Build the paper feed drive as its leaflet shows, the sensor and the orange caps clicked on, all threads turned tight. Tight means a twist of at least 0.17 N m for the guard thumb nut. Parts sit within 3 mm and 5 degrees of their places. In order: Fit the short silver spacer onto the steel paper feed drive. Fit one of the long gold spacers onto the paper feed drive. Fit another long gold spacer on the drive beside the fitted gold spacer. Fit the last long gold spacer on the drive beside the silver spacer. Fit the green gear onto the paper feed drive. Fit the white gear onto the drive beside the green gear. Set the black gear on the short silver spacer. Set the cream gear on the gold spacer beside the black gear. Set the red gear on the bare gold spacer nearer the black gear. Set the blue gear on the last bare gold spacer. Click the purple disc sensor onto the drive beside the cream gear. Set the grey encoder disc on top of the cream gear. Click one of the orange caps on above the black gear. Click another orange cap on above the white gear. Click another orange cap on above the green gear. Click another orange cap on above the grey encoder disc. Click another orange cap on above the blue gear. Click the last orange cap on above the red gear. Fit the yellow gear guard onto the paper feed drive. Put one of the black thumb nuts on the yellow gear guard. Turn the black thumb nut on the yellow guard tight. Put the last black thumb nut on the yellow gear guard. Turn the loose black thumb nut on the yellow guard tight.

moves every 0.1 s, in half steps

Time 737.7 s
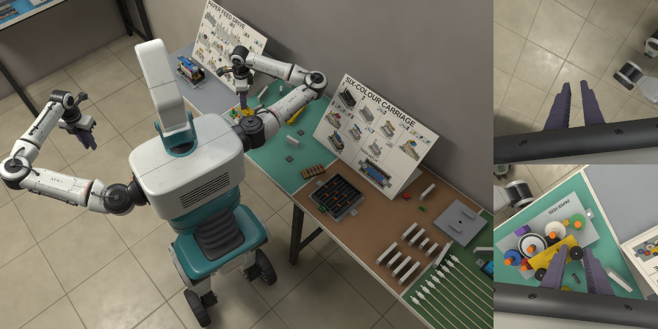C555 R478818546500600500488500599030e546763516 L327807488500600500598500478019e313741415

R500500502500392500500
R500500500502392500500
R500500500502390500500
R500500500500390498500
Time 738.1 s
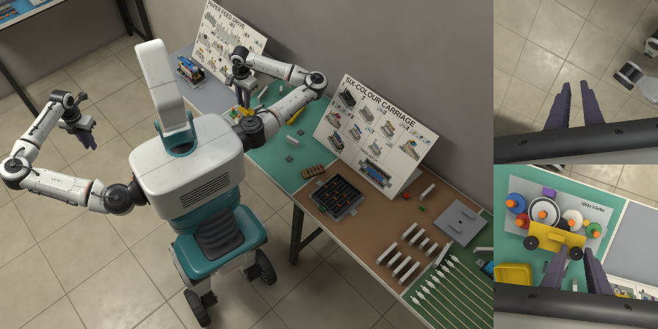C555 R478818546500600500425500566030e546763516 L327807488500600500598500478019e313741415

R500500500500390498500
R500500500500390500500e502494500 Le502500500
R502500500500392500500
R500498500500392500500
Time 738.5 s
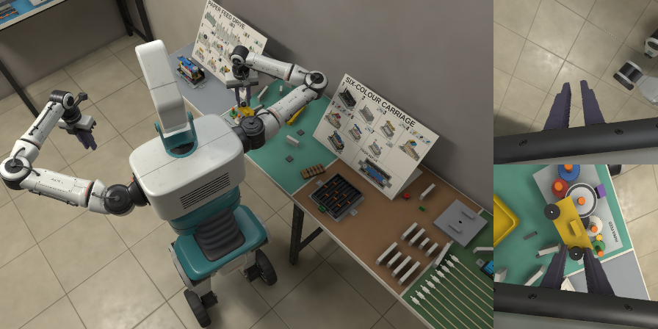C555 R479818546500600500402500478030e546763516 L327807488500600500598500478019e313741414

R500500500500390498500
R500500500500390500500
R500500500500398500500
R500500500502438500500
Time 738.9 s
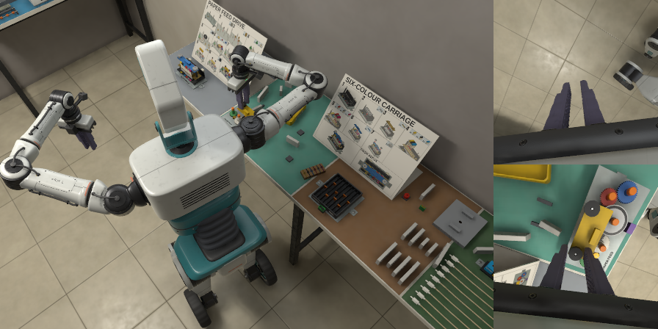C555 R479818546500600500445500417030e546763517 L327807488500600500598500478019e313741414

hold
R500500500500498500500
R500500500500500500470
hold
hold
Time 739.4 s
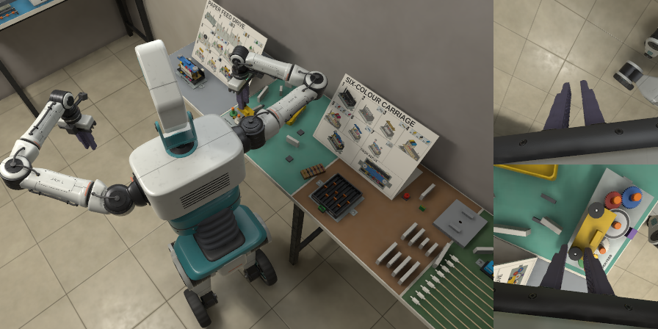C555 R478818546500600500448500415030e546763517 L327807488500600500598500478019e313741414

hold
hold
hold
R500500500498508500500
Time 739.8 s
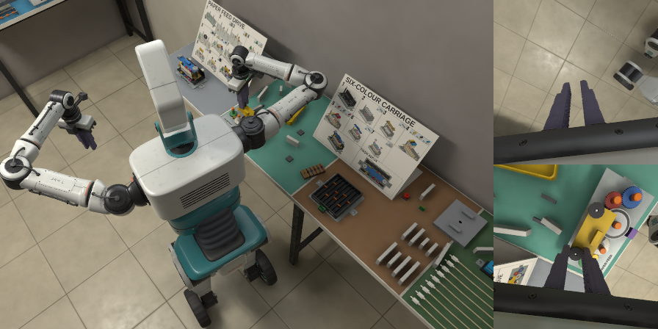C555 R479818546500600500447500415023e546763517 L327807488500600500598500478019e313741415

R500500500498546500500
R500500500500588500500
R500500500500606500500
R500500500500608502500
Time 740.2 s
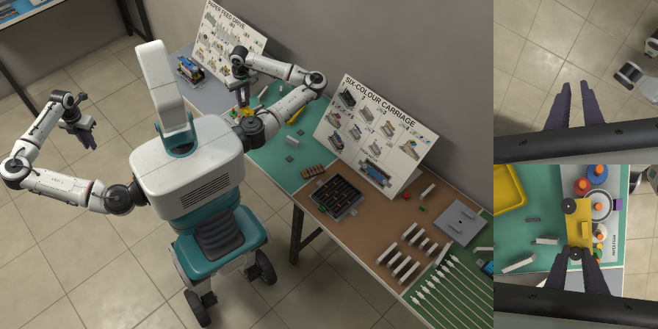C555 R478818546500600500411500455023e546763517 L327807488500600500598500478019e313741414

R500500500500608502500
R500500500500610500500e502492498 Le500502500
R500500500500610500500
R500500500500610502500
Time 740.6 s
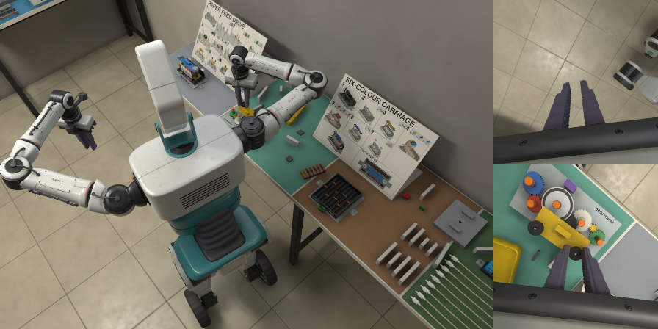C555 R478818546501600500411500545023e546762517 L327807488500600500598500478019e313741414

R502500500500610502500
R502500500500610502500
R502500500500610500500
R502500500500608500500
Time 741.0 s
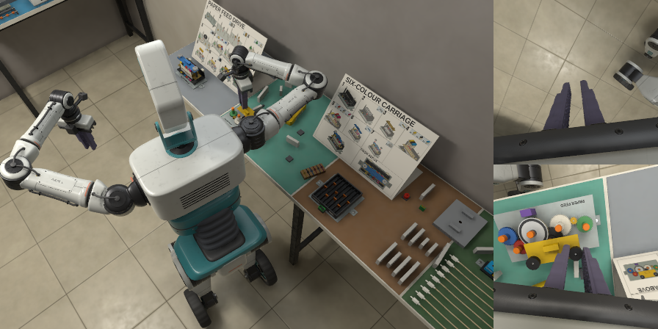C555 R478818546500600500465500594023e546763517 L327807488500600500598500478019e313741414

R502500500500608500500
R502500500500610500500
R502500498500610500500
R502500498498610500500
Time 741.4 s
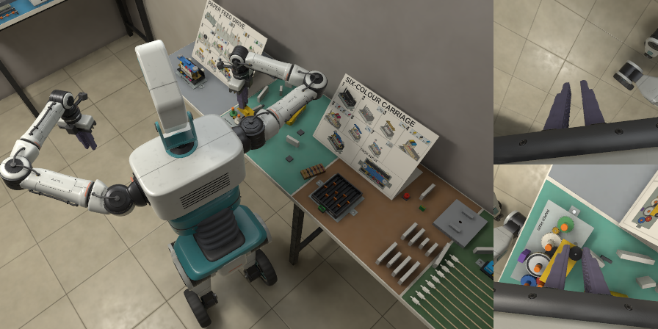C555 R478818546500600500545500589023e546763517 L327807488500600500598500478019e313741414

R502500498498610500500
R502500498500608500500
R502500498500608500500e502496498
R502500498500610500500
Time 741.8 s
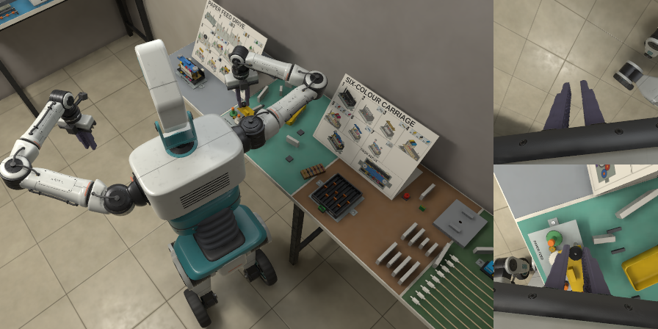C555 R478818546500600500597500526023e546763517 L327807488500600500598500478019e313740415

R502500498498610500500
R502500498498610500500
R502500498500610500500
R500500498500608500500
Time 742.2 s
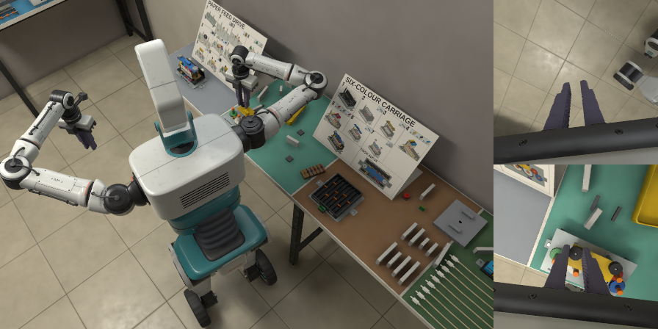C555 R478818546500600500578500437023e546763517 L327807488500600500598500478019e313740414

R500500498500608500500
R500500498500610500500
R500500498500610500500e502494498 Le502500500
R500500498500602502500
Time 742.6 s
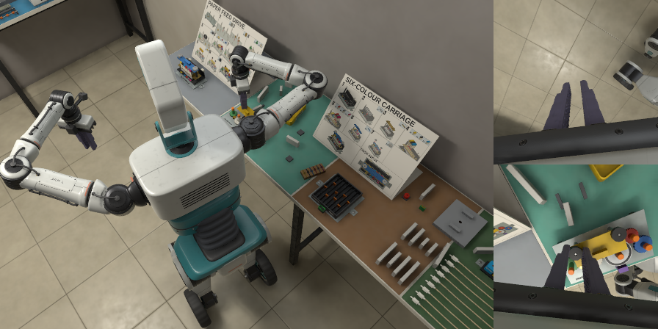C555 R478818546500600500506500400023e546763517 L327808488500600500598500478019e313740414

R500500498500562502500
R500500498500520500500
hold
hold
R500500498498500500510
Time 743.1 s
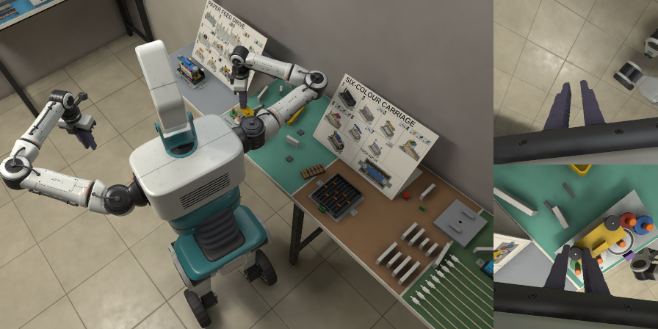C555 R478818546500600501488501401023e546762516 L327807488500600500598500478019e313740414

R500500498498500500507
hold
hold
R500500500
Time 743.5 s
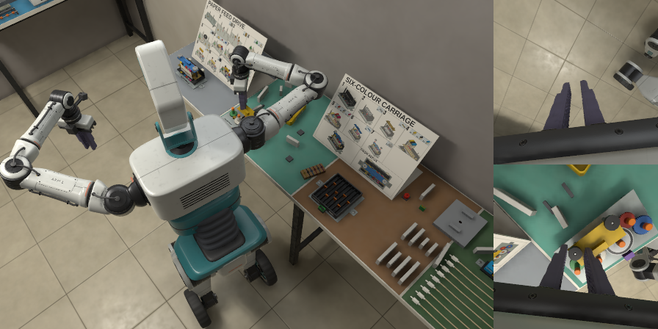C555 R478818546500600500487500401030e546762516 L327807488500600500598500478019e313740414

hold
R500500502500492500500
R500500500502458500500
R500500500502420500500
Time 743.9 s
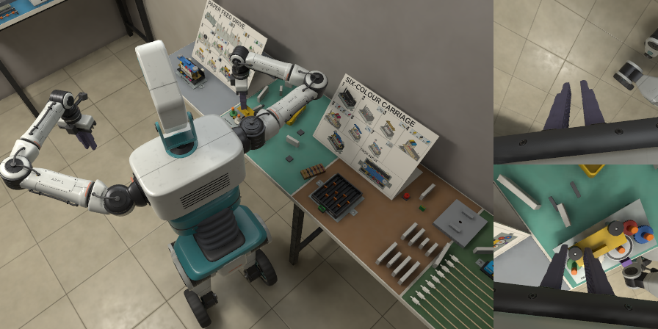C555 R478818546500600500510500400030e546763516 L327807488500600500598500478019e313740414

R500500500500404500500
R500500500500400498500
R500500500500400500500
R500500500500400500500
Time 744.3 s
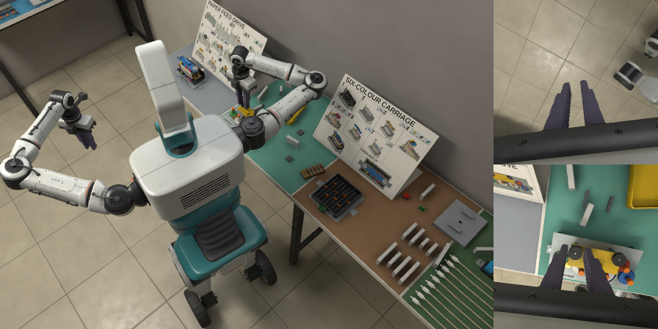C555 R478818546500600500576500435030e546763517 L327807488500600500598500478019e313740414

R500500500500400500500
R500500500500400500500
R500500500502402500500
R500500500502402500500
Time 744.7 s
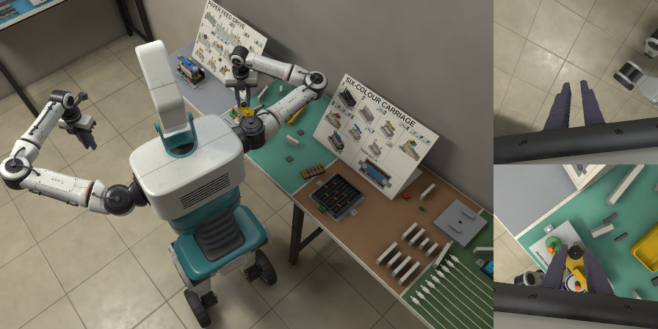C555 R478818546500600500600500496030e546763517 L327807488500600500598500478019e313740414

R500500500500400500500e502496500
R500500500500400500500 Le498506500
R500500500500400500500e500498500
R500500500500400500500
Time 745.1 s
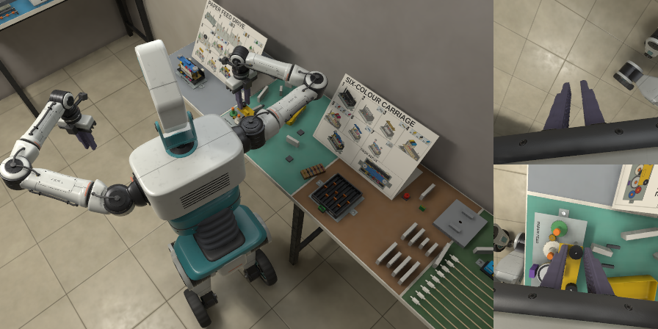C555 R479818546500600500575500566030e546763516 L327807488500600500598500478019e313741414

R500500500500402500500
R500502500500402500500
R500500500500400500500
R500500500500400500500
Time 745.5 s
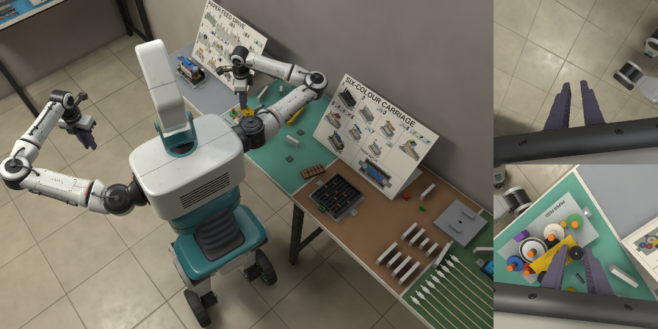C555 R478818546500600500499500600030e546763516 L327807488500600500598500478019e313741415

R500500500500400500500
R500500500500408500500
R500500500500444500500
R500500500500480500500
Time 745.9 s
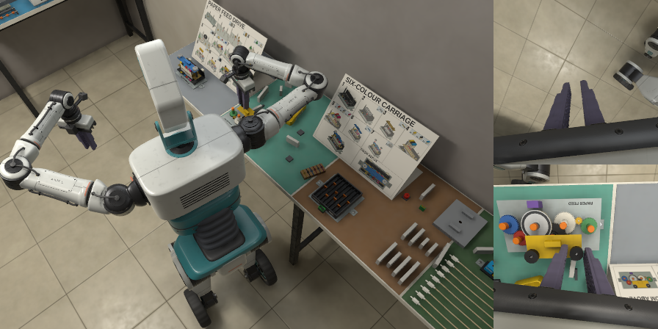C555 R479818546500600500448500585030e546763516 L327807488500600500598500478019e313741414

hold
R500500500500500500470
hold
hold
hold
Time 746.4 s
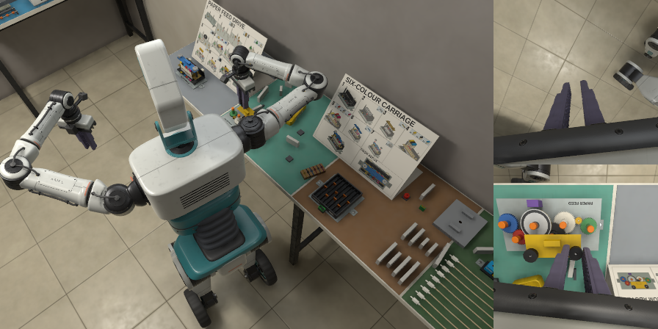C555 R478818546499600500448500585024e546763517 L327807488500600500598500478019e313741414

R500500498500508500500
R500500498500544500500
R502500498500580500500e500492500 Le500502500
R502500498500598500500
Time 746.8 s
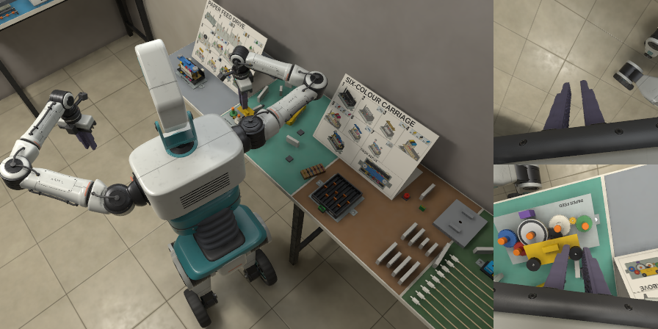C555 R478818546500600500468500595023e546763516 L327807488500600500598500478019e313741415

R502500498500602500500
R502500498500602500500
R502500498498602500500
R502500498498600500500
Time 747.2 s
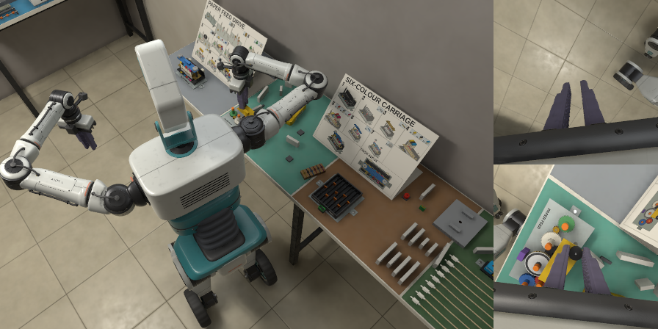C555 R478818546500600500551500586023e546763516 L327807488500600500598500478019e313741414

R502500498498600500500
R502500498500602500500
R502500498500602500500
R502500498498602500500
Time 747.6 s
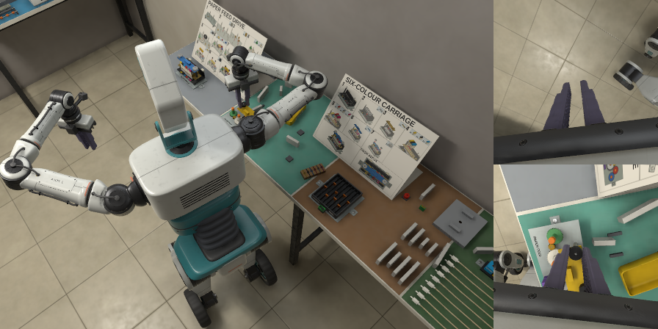C555 R478818546500600501596500527023e546763517 L327807488500600500598500478019e313741414

R502500498498602500500
R502500498498602500500
R502500498500604500500
R500500500500604500500e502492498 Le500502500
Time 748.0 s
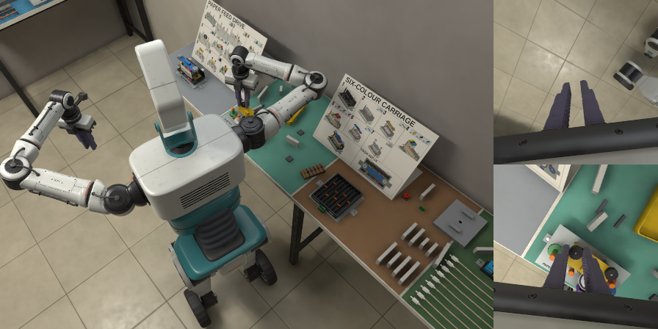C555 R478818546500600500588500453025e546763517 L327807488500600500598500478019e313741414

R502500502500604500500
R502500502500604502500
R502500500500594500500
R502500500500560500500
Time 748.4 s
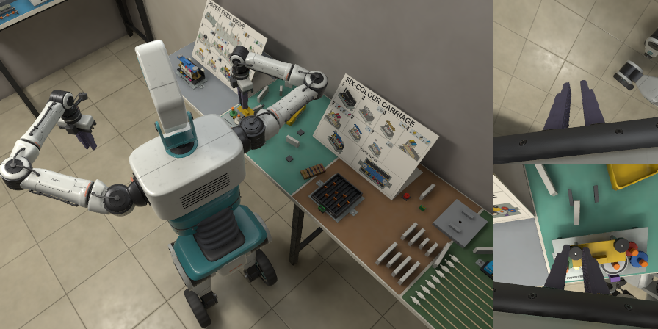C555 R478818546500600501533501405023e546762516 L327807488500600500598500478019e313741414

hold
R502500498498506500500
hold
hold
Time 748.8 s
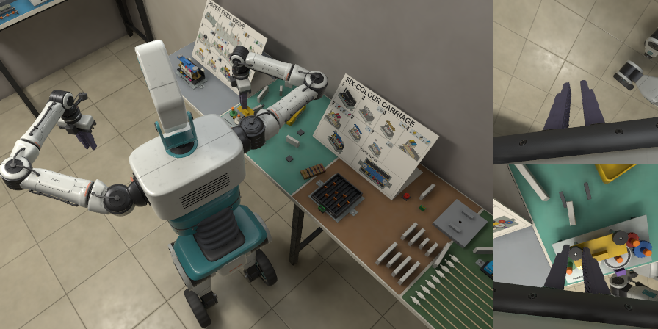C555 R478818546500600500524500403023e547762516 L327807488500600500598500478019e313741415

R500500498500542500500
R500500498500576500500
R502500500498556500500
hold
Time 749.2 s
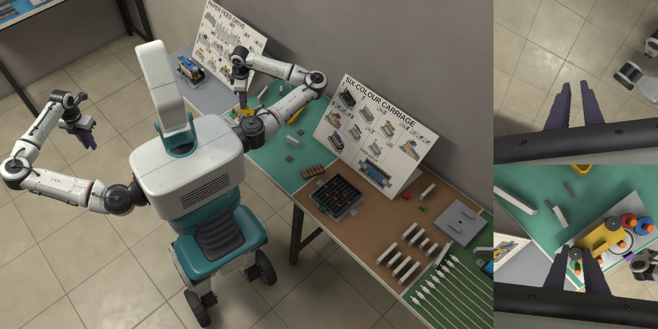C555 R478818546500600500488500401024e547763516 L327807488500600500598500478019e313741415

hold
R500500498500502498510
R500500498500502498507
R500500498500500500500
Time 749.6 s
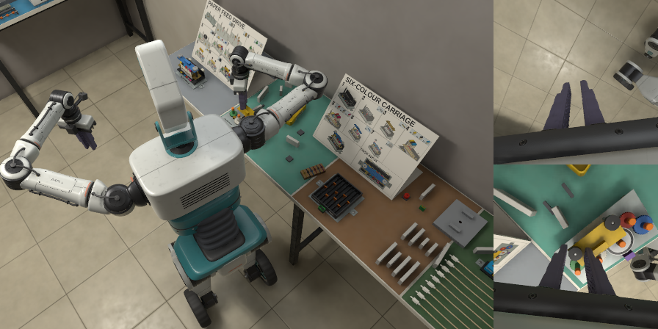C555 R478818546500600500487500401031e546763517 L327807488500600500598500478019e313741415

R500498500
hold
R500488500
R500474500
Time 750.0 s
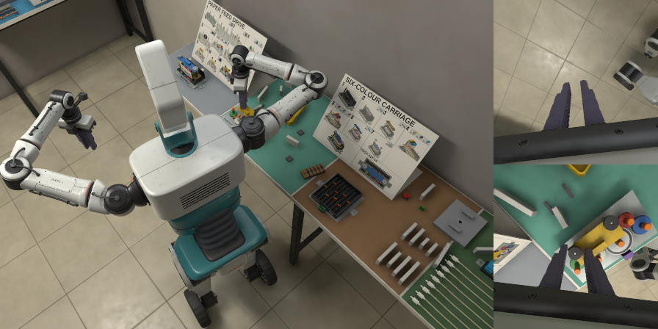C555 R479816546500600500487500401031e546762516 L327807488500600500598500478019e313741415

R500450500
R502430500
R508416500
R518416498
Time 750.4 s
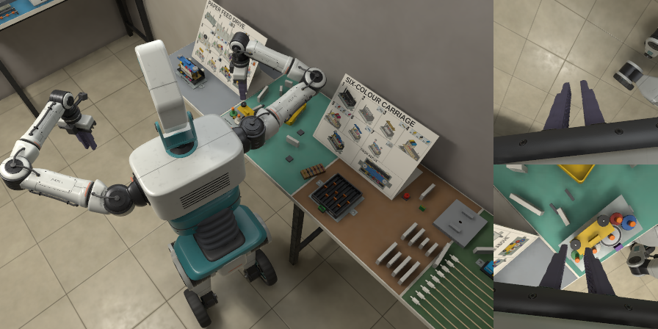C555 R479802546500600500487500401031e545760518 L327807488500600500598500478019e313741415

R532440498
R544468495
R540488498
R530498498
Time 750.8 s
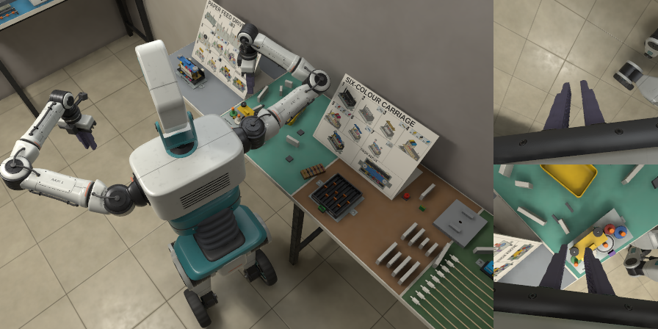C555 R488793545500600500487500401031e547760515 L327807488500600500598500478019e313741415

R516502499
hold
hold
hold
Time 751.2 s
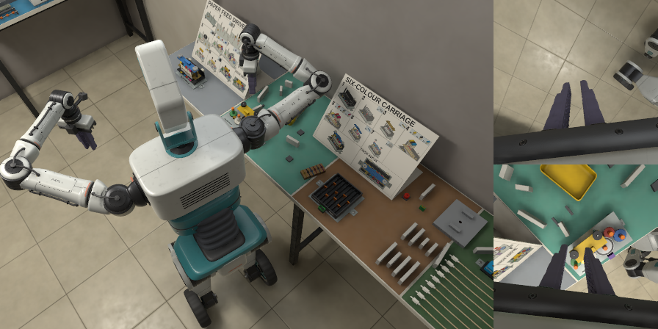C555 R489794545500600500487500401031e549760514 L327807488500600500598500478019e313741415

hold
hold
hold
hold
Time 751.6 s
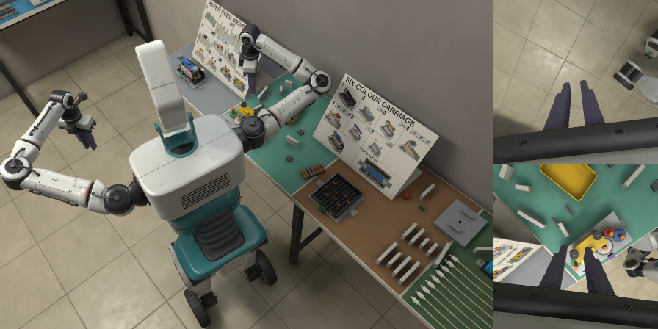C555 R489794545500600500487500401031e549760514 L327807488500600500598500478019e313741414

done
